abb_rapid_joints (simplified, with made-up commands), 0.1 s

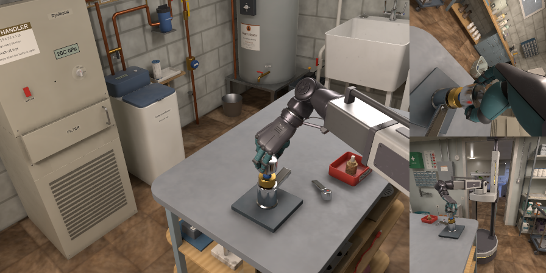R joints 12 94 118 40 -88 -112, 678 -12 1055, 33 1 -94, -6 100 -1, 51, tips 15 12 123, 24 77 123, 6 78 123, -8 28 65, -17 31 56. Torso joints 708. Camera 75 590 1678, 71 -47 -53, -59 -80 -9
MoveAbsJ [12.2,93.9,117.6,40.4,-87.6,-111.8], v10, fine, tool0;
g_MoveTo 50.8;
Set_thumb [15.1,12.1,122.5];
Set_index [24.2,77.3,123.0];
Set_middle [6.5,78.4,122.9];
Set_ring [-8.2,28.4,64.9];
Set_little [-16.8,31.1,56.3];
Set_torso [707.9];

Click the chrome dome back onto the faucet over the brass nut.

MoveAbsJ [12.1,92.5,115.4,40.0,-86.5,-112.6], v100, fine, tool0;
g_MoveTo 35.9;
Set_thumb [17.0,35.8,117.3];
Set_index [23.0,62.8,121.1];
Set_middle [6.2,65.3,120.0];
Set_ring [-8.4,28.4,63.5];
Set_little [-16.9,31.1,57.0];
